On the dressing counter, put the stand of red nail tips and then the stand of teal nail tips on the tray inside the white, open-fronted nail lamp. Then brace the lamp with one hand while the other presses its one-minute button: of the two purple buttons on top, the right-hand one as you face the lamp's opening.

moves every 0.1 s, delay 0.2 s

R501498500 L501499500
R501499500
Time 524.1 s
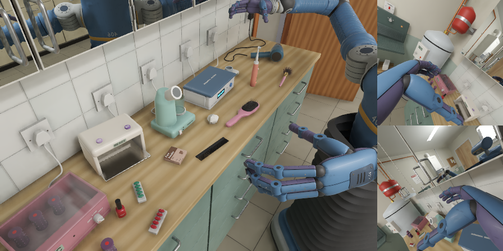C540 R553587516457515411410486541116t515473639i523611642m506611642r489611637e694612622 L531586334434527570572497570116t515527639i523389642m506389642r489389637e654646246

Re499499501 L501499500e503498500
Re499497501 Le507494499
R502499500e499494502 L502499499e510491499
Re499494502 Le511490499
Re499492502 Le512486499
Re498492502 Le513485499
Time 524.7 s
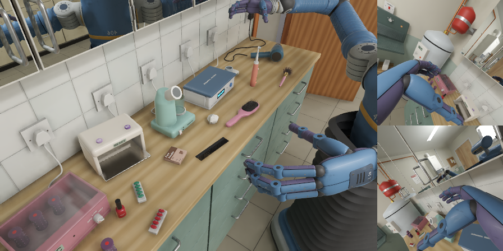C540 R553587516457515411410486541116t515473639i523611642m506611642r489611637e694611622 L531587334434527570572497570116t515527639i523389642m506389642r489389637e657644246

Re499491502 Le513483499
Re499491502 Le512484499
Re499492502 L501500500e511485500
Re499491502 Le512482500
Re499490502 Le513480499
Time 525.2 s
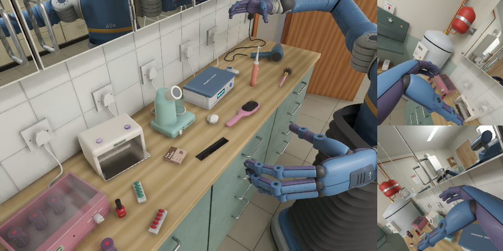C540 R553587516457515411410486541116t515473639i523611642m506611642r489611637e695607623 L531587334434527570572497570116t515527639i523389642m506389642r489389637e663636245

R501499500e499491501 Le511483499
Re499493501 L501499500e507488500
R501498499e499495501 L501498500e505491500
Re499496501 Le504492500
hold
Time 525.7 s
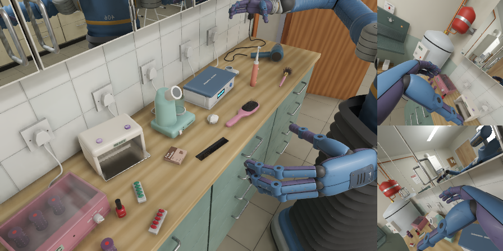C540 R553587516457515411410486541116t515473639i523611642m506611642r489611637e695602624 L531587334434527570572497570116t515527639i523389642m506389642r489389637e669627245

hold
hold
hold
hold
hold
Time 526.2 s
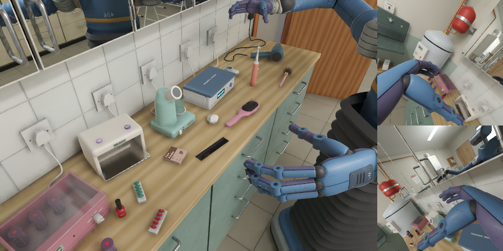C540 R553587516457515411410486541116t515473639i523611642m506611642r489611637e695601624 L531587334434527570572497570116t515527639i523389642m506389642r489389637e670625245

hold
Li498500500m499514500r500506501
Li495500500m498550487r499534498
Li493500500m500567461r500571469
Lm502552446r502567441
Li497500500m502523462r501536442
Lm501505484
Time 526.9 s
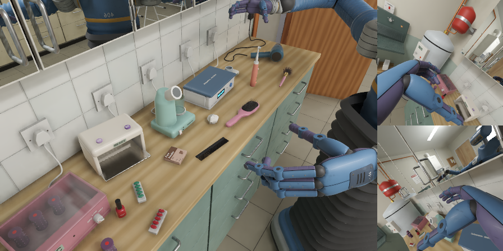C540 R553587516457515411410486541116t515473639i523611642m506611642r489611637e695601624 L531587334434527570572497570096t515527639i518389642m504443625r490433630e670625245

Lm500502491r501500489
hold
L498502500499501500500t500497501i500503500m500500496
L490511501498504500500t500494502i500507500
L482522502496507499500t500491502i500509500
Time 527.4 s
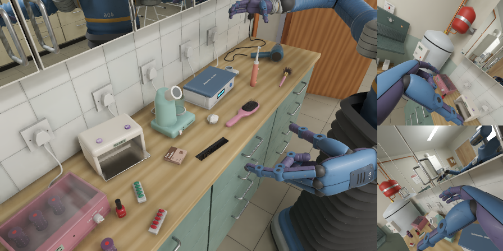C540 R553587516457515411410486541116t515473639i523611642m506611642r489611637e695601624 L531587334434527570572497570084t515527639i515389642m506466581r491469571e670625245

L474531502495510499500t500490502i500510500
R501498500 L470536503494512499500t500491503i500510500
L469538503493512498500t500491502i500510500
L469538503493512498500t500489500i500510500e477511508
L469538503493512499500t500489499i500510500e475510509
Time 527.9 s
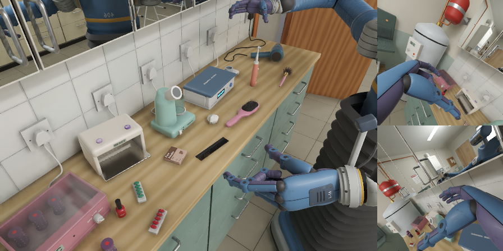C540 R553587516457515411410486541116t515473639i523611642m506611642r489611637e695601624 L520601336445533576581500559066t515515642i515403642m506466580r491469571e664631247

L468538503493512499500t500497498i500510500
L468539504493512498500t500498499i500510500
L468538504493512498500t500495498i500511500
L468538504493512499500t500493499i500505500
L468538504493512499500t500493501i500505500
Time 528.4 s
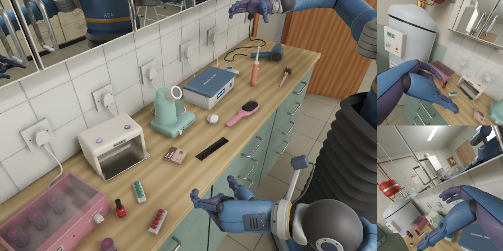C540 R553587516457515411410486541116t515473639i523611642m506611642r489611637e695601624 L504623339465545582592504538048t515506643i515420642m506466580r491469571e650637253

L469538504493512498500t500492501
L469538505493512498500t500495501
L468539505492512499500t499495501
L468539505492512499500t499495500
L468538505493512499500
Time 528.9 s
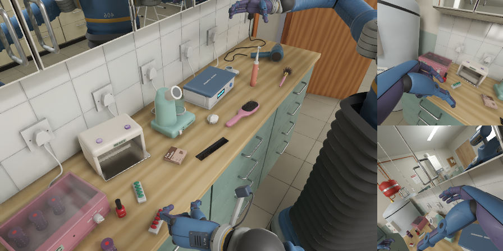C540 R553587516457515411410486541116t515473639i523611642m506611642r489611637e695601624 L487645342486556581599504515033t516495644i515428642m506465580r491469571e632647264

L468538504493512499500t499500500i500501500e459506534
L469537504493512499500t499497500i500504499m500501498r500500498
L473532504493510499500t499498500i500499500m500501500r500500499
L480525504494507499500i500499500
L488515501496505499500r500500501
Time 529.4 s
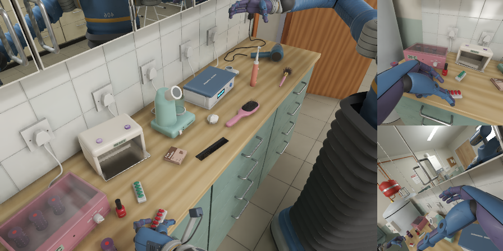C540 R553587516457515411410486541116t515473639i523611642m506611642r489611637e695601624 L472666344504566575600502493030t515492644i515429642m506464580r491469571e610652282

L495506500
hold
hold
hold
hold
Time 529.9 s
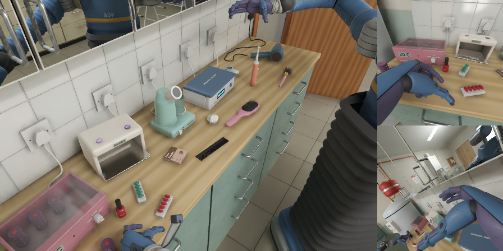C540 R553587516457515411410486541116t515473639i523611642m506611642r489611637e696601624 L464676346513570570598500482029t515490644i515429642m506464580r491469570e602652291

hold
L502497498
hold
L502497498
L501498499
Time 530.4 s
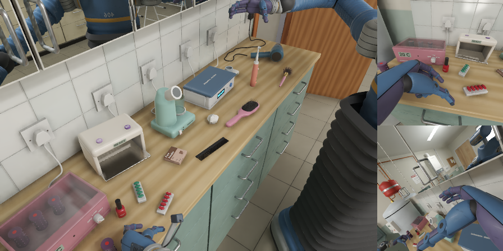C540 R553587516457515411410486541116t515473639i523611642m506611642r489611637e696601624 L464676346513570570598500483029t515490644i515429642m506464580r491469570e602652291

hold
hold
L504500507501500500500
L507502517
L509504525502500500500
L509503529e503509502
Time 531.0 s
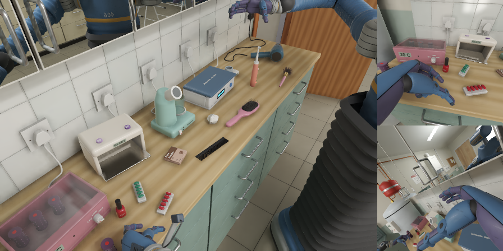C540 R553587516457515411410486541116t515473639i523611642m506611642r489611637e695601624 L465676346513570570598500483029t515490644i515429642m506464580r491469570e602652291

L510505530502499500500e503508501
L510506528503499500500e503509502
L509508523
L507511518
L505512513
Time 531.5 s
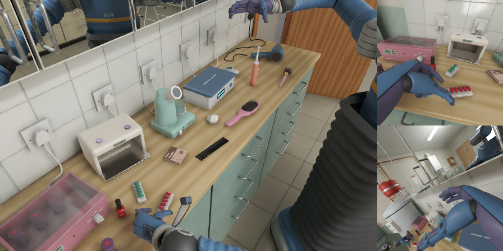C540 R553587516457515411410486541116t515473639i523611642m506611642r489611637e695601624 L469679362512568573599500484029t515490644i515429642m506464580r491469570e605657291

L503511508501500500500
L503506504
hold
hold
L501499499
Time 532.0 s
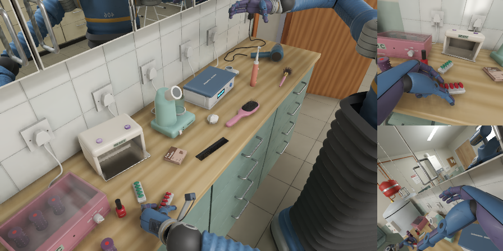C540 R553587516457515411410486541116t515473639i523611642m506611642r489611637e695601624 L472685368512567573599500484029t515490644i515429642m506464580r491469570e606661292

Lt500496500i500504500
Lt500495500
Lt499495500i500504500
Lt499495500i500504500
Lt499495500i500504500
Lt499495500i500504500
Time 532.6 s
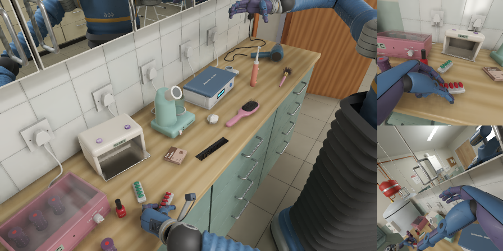C540 R553587516457515411410486541116t515473639i523611642m506611642r489611637e695601624 L472685368512567574599500484023t516486644i515433642m506464580r491469570e606661292

Lt499495500i500504500
Lt499495500i500505500
Lt499498500i500502499
Lt499493500i501507497m500501498r500500498
Lt499487501i501512496m500500496r500500496
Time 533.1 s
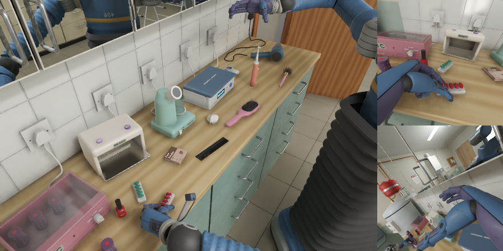C540 R553587516457515411410486541116t515473639i523611642m506611642r489611637e695601624 L472685368512567574599500484016t516482644i515437643m506464580r491469570e606661292

L501498499t499490501i500508498
Lt499495500i500505498m501500496r500500496
Lm501500496r500499496
hold
Lm500500496r500499497
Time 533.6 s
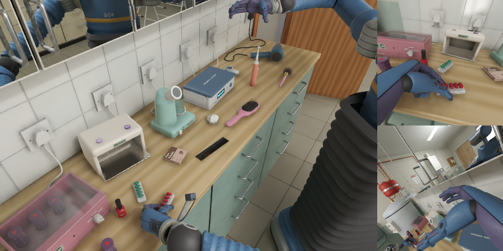C540 R553587516457515411410486541116t515473639i523611642m506611642r489611637e695601624 L472685368512567573599500484015t516480645i515437642m506464577r491468566e606661292

hold
L500489501m500500496r500499498
L499478504
L497470510500497500500m500500496r500498498
L495470516500492500500
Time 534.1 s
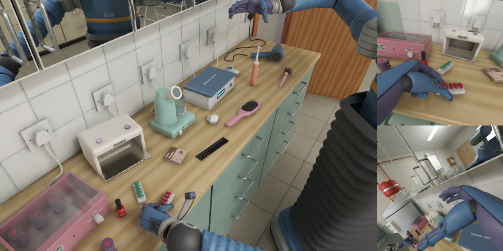C540 R553587516457515411410486541116t515473639i523611642m506611642r489611637e695601624 L471683369512567574599500484016t516481645i515437642m506463574r491467561e606661292

L493479519500487500500
L493492520500484500500i501506499m501500497e499492496
L494499520500482500500
L494500520500482500500
L494500521500482501500
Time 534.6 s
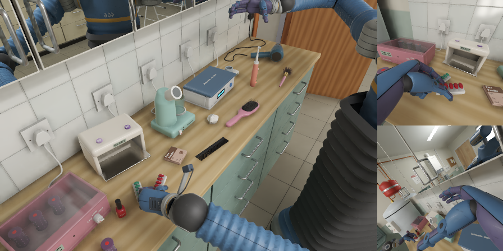C540 R553587516457515411410486541116t515473639i523611642m506611642r489611637e695601624 L467674378497567574600500504016t516481645i515437642m506463571r491465559e604655290

L494500522500482501500m500501497
L494500522500482500500t499493501i500508498
L493500522500482500500t500492501i501509497m500500497r500500499
L493500522500482500500t500490500i501511496m500500497
L493500522500482501500t500489500i501512496
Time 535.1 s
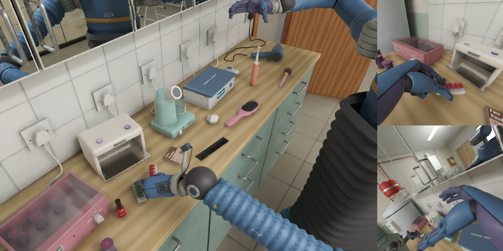C540 R553587516457515411410486541116t515473639i523611642m506611642r489611637e695601624 L462675390473567569593500536015t516480645i515438642m506463570r491465559e602658295

L493501521500482501500t500487500i501513495m501500497r500499499e487517532
L493501521500482500500e485514534
L493501522500482500500e484512536
L493501521500483500500
L495500517500485500500
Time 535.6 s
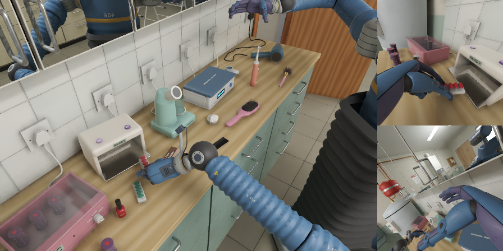C540 R553587516457515411410486541116t515473639i523611642m506611642r489611637e695601624 L457675401452567557576500565014t516480645i515438642m507463568r491464558e596667310

L497500513500489500500
L499500507500494500500t499490500i501510497
Lt499495500i500505498m500500497
Lt499496500i500505499m500501498r500500501
Lm500501499r500501501
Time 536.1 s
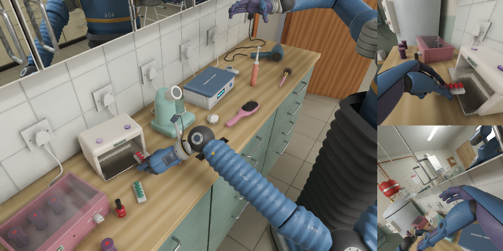C540 R553587516457515411410486541116t515473639i523611642m506611642r489611637e695601624 L454676408441567546562500579015t516480645i515438642m507463568r491464558e591671324

L500498500
L496500505m500501500r500501501
L490503513500499500500
L484505520e486496526
L480506524e483493531
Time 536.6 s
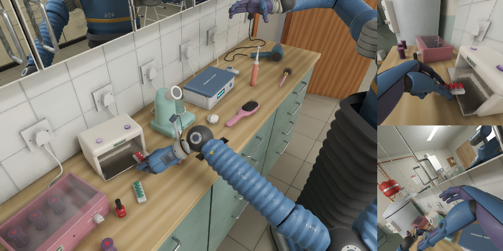C540 R553587516457515411410486541116t515473639i523611642m506611642r489611637e695601624 L452677410442567546562500579015t516481645i515437642m506463568r491465559e590671325

L479505524i501506498e484493532
L481503523t499493500i501507497m501500499e485494532
L483501521500499501500t499492500i501509497m501500498r500499499e486493531
L484501519t499491500e487492530
L486501516t499495501i501505499
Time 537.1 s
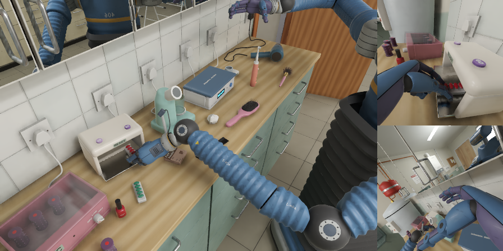C540 R553587516457515411410486541116t515473639i523611642m506611642r489611637e695601624 L442680421441567546561500579015t516481645i515438642m506463568r491465559e583668340

L490504513500500500500
L495504507t498496500m500501499
Li500506498r500501501
Lt498495500m500501500
hold
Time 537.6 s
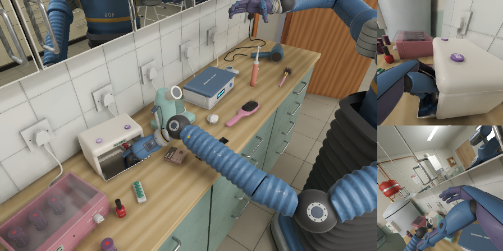C540 R553587517457515411410486541116t515473639i523611642m506611642r489611637e695601624 L435683430441567545561500579015t516481645i516437642m507463568r491464558e579666350

L501498499t499494500
Lt500498500i501502499
L501500499t500501500i501500500m500500499
L501500499i500499500
Lt499501500
Lt499501500i499499500
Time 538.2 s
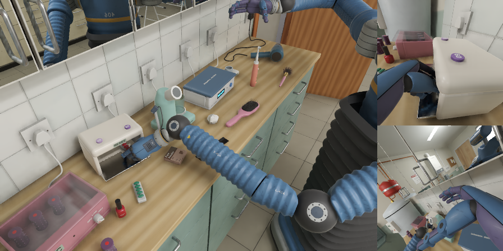C540 R553587516457515411410486541116t515473639i523611642m506611642r489611637e695601624 L435683430441567545561500579016t516482645i516437642m506463568r491465559e579666351

Lt499502500i499498500
Lt499507499i500493500m500501502r500501502
Lt499508499i500490500m500503505r500502506
Lt499505499i500490500m500501504r500502507
Li500493501r500501507
L506494494t498500500i499495501m500500509r500501506
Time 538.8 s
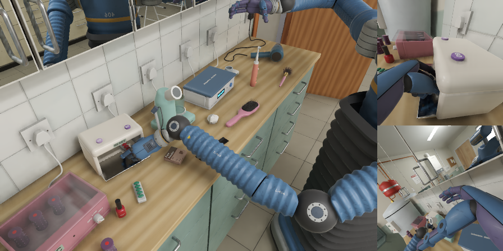C540 R553587516457515411410486541116t515473639i523611642m506611642r489611637e695601624 L435683430441567545561500579025t516488644i515431642m506465570r491467562e579666351

L513488486t499498500i499500500r500501503
L520481477t499494501i500507499m501501504r500500499e507502473
L524475472t499500500i500501500m501500501r500500499e509501467
L527474466i501501501m500501502r500500501e512501464
R501498499 L528474462m500500502e515500461
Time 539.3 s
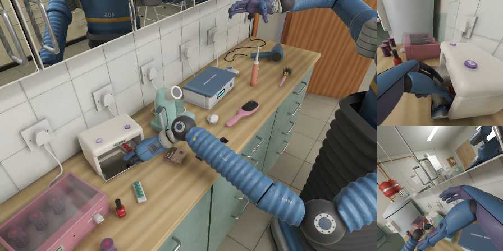C540 R553587516457515411410486541116t515473639i523611642m506611642r489611637e695601624 L441678423441567545560500580024t516486645i515429642m506465578r491468569e582667343

L524482455500502499500i500501500e517500459
L518494450m500500502e519501460
L512503446499503499500e521500461
L509506446499503499500e521498463
L508508446500503499500e521498465
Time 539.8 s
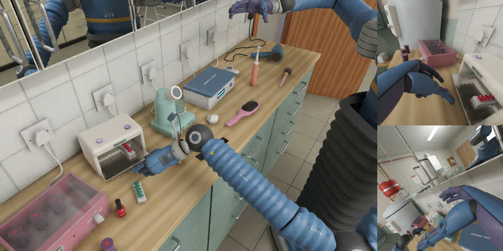C540 R553587516457515411410486541116t515473639i523611642m506611642r489611637e695601624 L453671400442567546562500578027t516489644i515428642m506465579r491468570e590668321

L508509448500503499500e521498468
L507506456499503499500
L506503467
L504502482
L502500493
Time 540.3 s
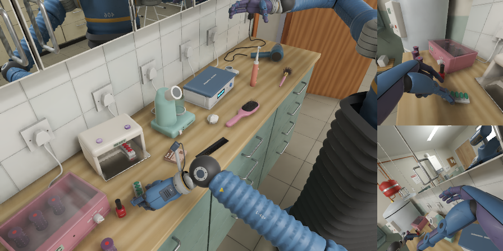C540 R553587516457515411410486541116t515473639i523611642m506611642r489611637e695601624 L456676374446569548566500575027t516489644i515428642m506465579r491468570e602666302

hold
hold
L497504510501500501500
L493509519503500502500
L492513521503500503500e493510518
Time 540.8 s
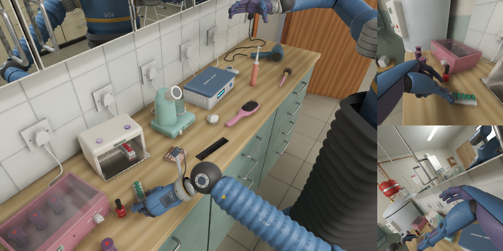C540 R553587516457515411410486541116t515473639i523611642m506611642r489611637e695601624 L456676371446569547566501575027t516489644i515428642m506465579r491468570e604666299

L493514516e494508514
L496513512e496507512
L498512507
L499504502
L501501501
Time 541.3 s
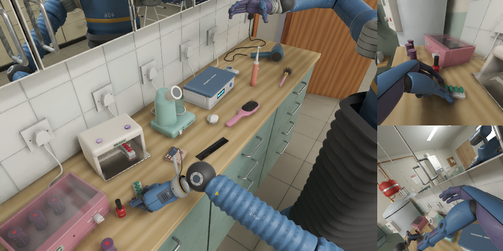C540 R553587516457515411410486541116t515473639i523611642m506611642r489611637e695601624 L453684380444566550566500575027t516489644i515428642m506465579r491468570e601671306

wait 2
Li500501500
hold
Lt499497500i500504500
Lt499495500i500505500
Li500505500
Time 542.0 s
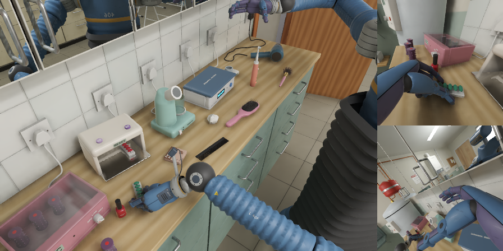C540 R553587516457515411410486541116t515473639i523611642m506611642r489611637e695601624 L452685381444566550566500575027t516489644i515428642m506465579r491468570e601672308

Lt499495500i500505500
Lt499495500i500505500
Lt499495500i500506500
Lt498495500i499506500
Lt499495500i500505498m501501500r500500499
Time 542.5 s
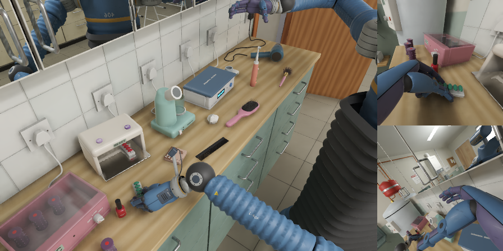C540 R553587516457515411410486541116t515473639i523611642m506611642r489611637e695601624 L452685381444566550566500575018t516483644i515435643m506465580r491468570e601672308

Lt499490501i501510496m501501497r500500496
Lt500484500i502515494m500500496
Lt499489500i501509497m500500496r500500496
Lt498494500i500505498m500500496r500499496
Li500505499m501500496
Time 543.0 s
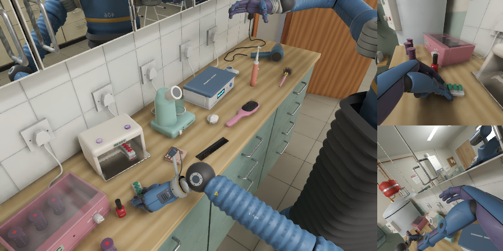C540 R553587516457515411410486541116t515473639i523611642m506611642r489611637e695601624 L452685381444566550566500575015t517481645i516438642m506464578r491468567e601672308

Lr500499497
Lt499495500m500500496r500499497
L500492500
L499481503m500500496r500498498
L495473509500498500500m501500496
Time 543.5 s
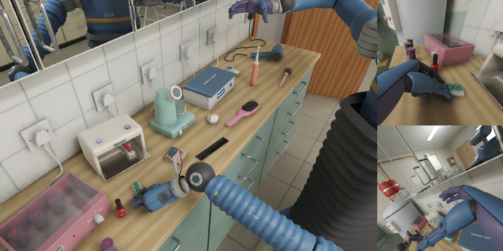C540 R553587516457515411410486541116t515473639i523611642m506611642r489611637e695601624 L452685381444566550566500575016t516481644i515436642m506464574r491467561e601672308

L490472518500496500500e480490519
L486481527500492500500e476493531
L482493533500489500500e474498543
L482501532500489501500i501507498m500500497e477501545
L487503525500491501500t499493500i501509497m500500496r500500499e482501537
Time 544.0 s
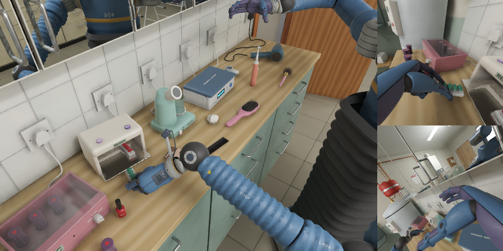C540 R553587516457515411410486541116t515473639i523611642m506611642r489611637e695601624 L447675390440566545560500580016t516481644i515436642m507463572r491465560e594668315

L493501514500494500500t499495501i501507498
L498499504500497500500i500506498
hold
Lt499495500
Lr500500501
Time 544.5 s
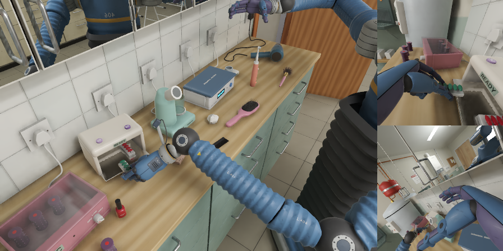C540 R553587516457515411410486541116t515473639i523611642m506611642r489611637e695601624 L441676399435566538550500587016t516481645i515437642m506464569r491465559e587668330

L496501506500499500500
L487504516500498500500
L480507524500497500500
L477508528500497500500t499493500e482490540
R502498499 L477506528e482487539
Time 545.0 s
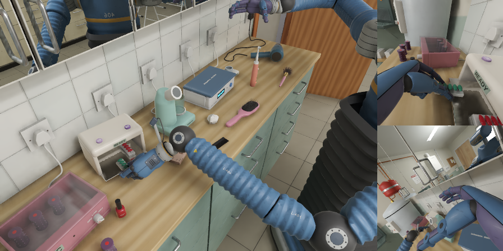C540 R553587516457515411410486541116t515473639i523611642m506611642r489611637e695601624 L437678404434566536548500587016t516482645i515437642m506463569r491465560e584668335

L478501526500499501500t499492500i501507498m500500498r500500499e484486538
L482502522t499490501i501509498m500500497e487488536
L486503517t499489501i501510497r499499498e489489530
L492504511t499488500i501512496
R501498498 L497501505t499494500i501508498
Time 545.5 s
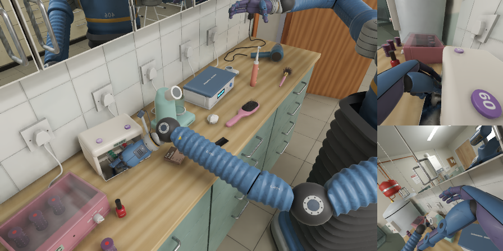C540 R553587516457515411410486541116t515473639i523611642m506611642r489611637e695601624 L425682418433566535546500589015t516480645i515437642m506463568r491465559e577662354

L500498500t499496500i501505499
Lm501501499r500501501
hold
L501498499t499497500i500503499
L501500499t499500500i499500500m499500500r500499499
Lt500501500i500499500
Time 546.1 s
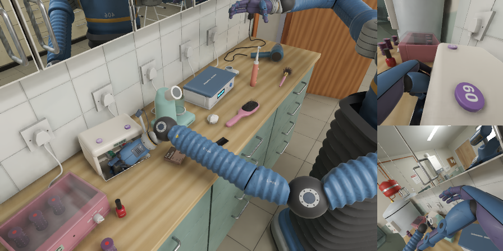C540 R553587516457515411410486541116t515473639i523611642m506611642r489611637e695601624 L424683420433566535546500589016t516481645i515437642m507463568r490465558e575660358

hold
Lt500501500i501499500
Li500498500m501500499
Lt499505500i500494500m501500500r500500501
Lt499507500i500491500m501500502r500502506
Li499492500m500502508r501504508
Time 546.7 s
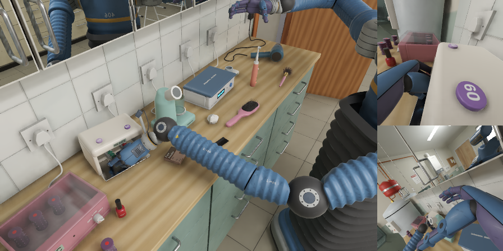C540 R553587516457515411410486541116t515473639i523611642m506611642r489611637e695601624 L424683420433566535546500589019t517483645i516435642m506463568r490464557e575661359

Li499494500m500501506r501504508
L505495495t498501499i499497500m500499505r501502506
L512489487i500499500m500501506r500501505
L518482479t499495501i500507499m500502504r500500502
L523475475t500489502i501513498m500502499r500499497
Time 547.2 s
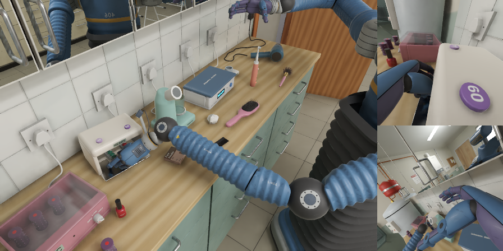C540 R553587516457515411410486541116t515473639i523611642m506611642r489611637e695601624 L425683419433566534546500589031t515490644i515425642m506464575r492469568e576661358

R497500494502500500500 L525469472t499500500i500501501m500501503r500500501e509502465
R488504485506500500500 L526464470499502500500t499503499i500496501m500500502e509497462
R478509476510500500500 L522466474496506501500e509494464
R471512468513500499500 L513471483493511503500m500501502e506491470
R467514464514500499500 L505478492490514504500
